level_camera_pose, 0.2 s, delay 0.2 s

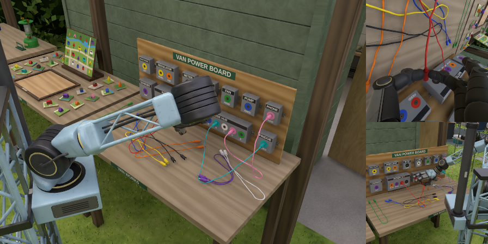R -43 855 1318, -30 69 66, -50 -70 51, 6, tips 0 -18 158, 30 93 177, 0 11 161, -30 93 177. Base. Camera 985, 0 54 84, 100 -1 0
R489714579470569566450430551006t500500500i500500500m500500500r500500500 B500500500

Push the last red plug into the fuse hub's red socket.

R506717586460560569454422541000t500518488i500501500m500470477r500499500
